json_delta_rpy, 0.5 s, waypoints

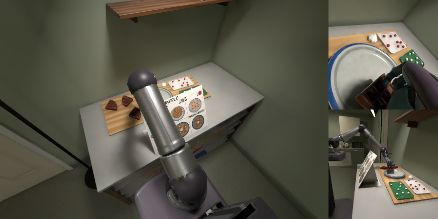R 683 -162 76, 3 -8 -100, 35 -93 9, 35, tips 15 13 124, 15 81 125, 7 44 64, -10 43 56, -22 41 52. Base. Camera 11 116 806, 56 -32 -76, -49 -87 0

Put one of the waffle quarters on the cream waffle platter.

{"arm": {"position": {"x": 2.9, "y": -2.0, "z": -22.4}, "rotation": {"roll": -0.1, "pitch": 0.0, "yaw": -0.5}, "grip": 0.21, "thumb": {"thumb_x": -0.1, "thumb_y": 7.9, "thumb_z": -0.1}, "index": {"index_x": 0.3, "index_y": -7.8, "index_z": -1.0}, "middle": {"middle_x": 0.0, "middle_y": 0.2, "middle_z": 0.6}, "ring": {"ring_x": -0.2, "ring_y": 0.3, "ring_z": -0.2}, "little": {"little_x": 0.4, "little_y": 0.0, "little_z": 0.0}}, "base": {"forward": 0.1, "left": 0.2, "turn_left": 0.0}}
